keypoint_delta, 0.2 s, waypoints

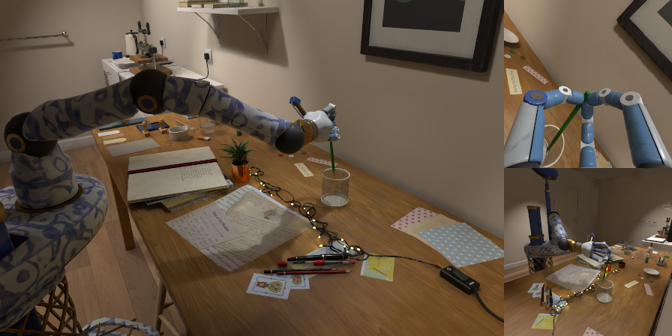R 214 343 1054, 56 12 82, 82 -24 -52, 3, tips 0 -15 133, 6 3 134, -6 2 134. Camera 1349, -2 42 91, 100 4 0

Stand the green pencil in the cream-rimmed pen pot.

R503543496503499497496501502t500506497i490495493m510495493
